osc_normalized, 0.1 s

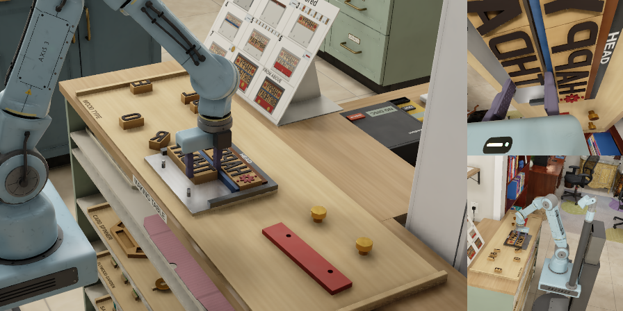R 434 -129 43, 0 -1 -100, 100 0 0, 50. Camera -199 -1320 860, 43 75 -51, 88 -48 3

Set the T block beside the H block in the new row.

[0.000, 0.002, -0.001, 0.000, 0.000, 0.000, -0.66]
